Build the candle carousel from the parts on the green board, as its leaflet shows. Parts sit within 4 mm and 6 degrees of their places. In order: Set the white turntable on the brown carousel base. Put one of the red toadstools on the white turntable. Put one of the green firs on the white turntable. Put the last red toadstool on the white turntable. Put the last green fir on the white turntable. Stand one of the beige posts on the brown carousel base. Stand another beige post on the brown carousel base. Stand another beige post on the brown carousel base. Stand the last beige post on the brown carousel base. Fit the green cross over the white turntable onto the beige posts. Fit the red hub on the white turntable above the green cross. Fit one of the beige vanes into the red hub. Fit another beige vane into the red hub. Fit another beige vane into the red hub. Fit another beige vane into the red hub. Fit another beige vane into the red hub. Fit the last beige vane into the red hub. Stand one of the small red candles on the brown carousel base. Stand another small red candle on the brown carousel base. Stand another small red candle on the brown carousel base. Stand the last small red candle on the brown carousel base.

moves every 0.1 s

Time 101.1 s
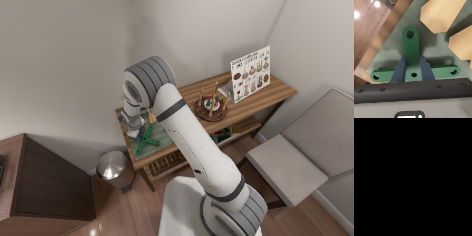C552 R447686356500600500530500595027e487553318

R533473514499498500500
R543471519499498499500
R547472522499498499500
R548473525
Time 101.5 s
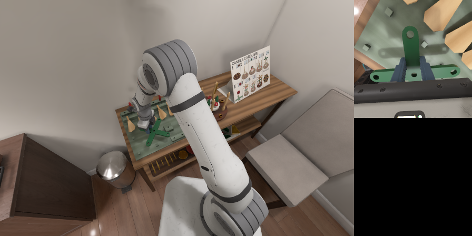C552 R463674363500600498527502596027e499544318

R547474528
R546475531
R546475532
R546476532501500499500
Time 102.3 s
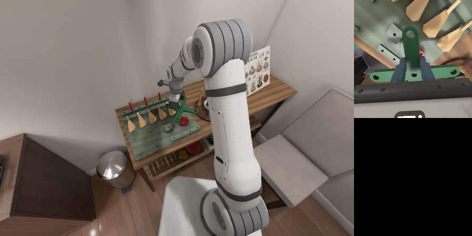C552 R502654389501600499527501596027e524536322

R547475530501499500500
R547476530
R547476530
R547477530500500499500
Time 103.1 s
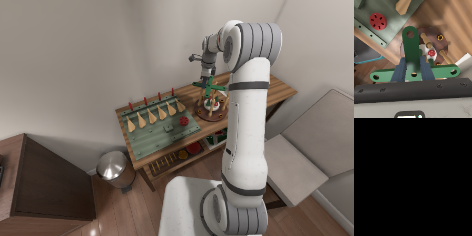C552 R539635413501600499526501597027e543540330

R533492519
R523497512
R515499507500499500500
R508502504
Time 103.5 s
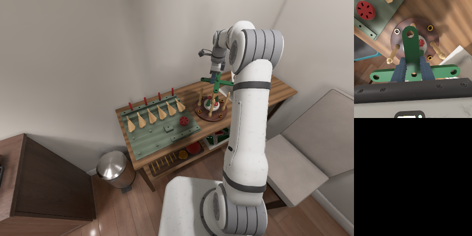C552 R553633421500600499526501597027e547544334

R503503502
hold
hold
R500499500
hold
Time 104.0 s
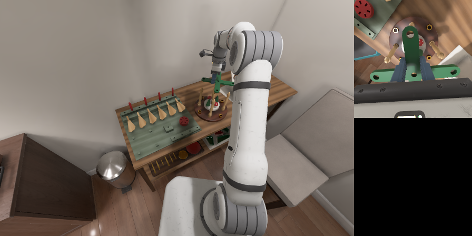C552 R553633422500600499525501597027e548545334

R500500500
R501503500
R501506499
R501509499
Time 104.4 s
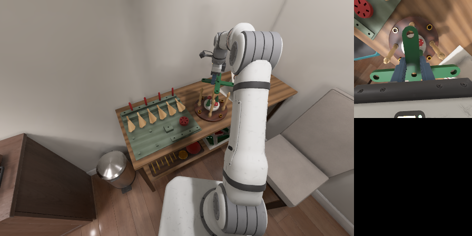C552 R554635421500600499525501597027e548546335

R500511500
R500518500
R500524500
R500524499
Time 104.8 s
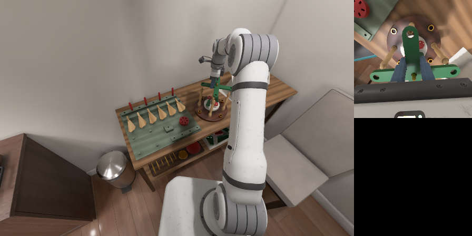C552 R554642422500600499525501597027e548548337

R500519500501500500500
R500514499
R500510500
R500508500
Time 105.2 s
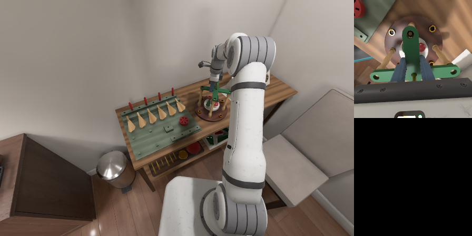C552 R554649422500600499525500597027e548550338

R500507500
R500506500
R500505500
hold
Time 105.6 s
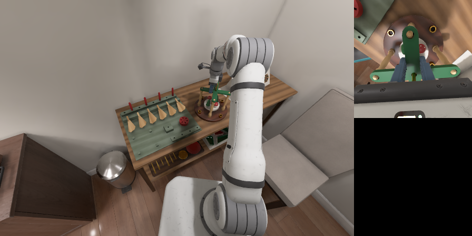C552 R554652422500600500525500597027e548551339

hold
hold
R500500499500500500510
R500500499500500500507
R500500500
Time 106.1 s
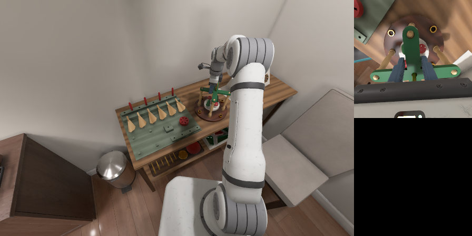C552 R554652421500600499525501597037e549551339

hold
R500500500500500500509
R499494499
R497487499500500500540
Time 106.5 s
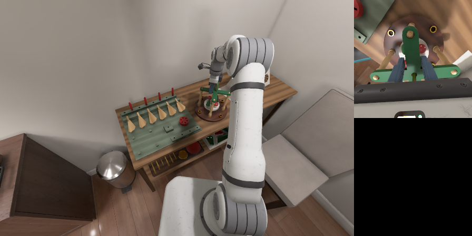C552 R554651421500600499525501597038e548551339

R487483495501499500540
R474484491503498500533
R461486486504496500500
R454489482505496500500
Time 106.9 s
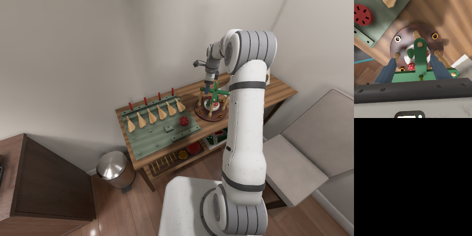C552 R544645418500600503522497597074e544544334

R453502477504496500500
R457516472
R464531469499499500500
R470541466496499500500
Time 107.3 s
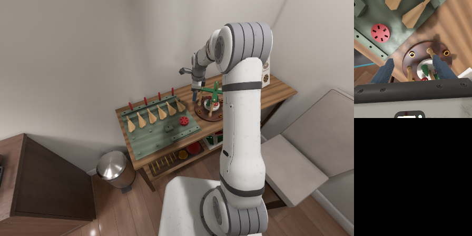C552 R526651407500600506519494598080e535539328

R473546464496499500500
R475547464496500500500
R479543467497501500500
R484538473
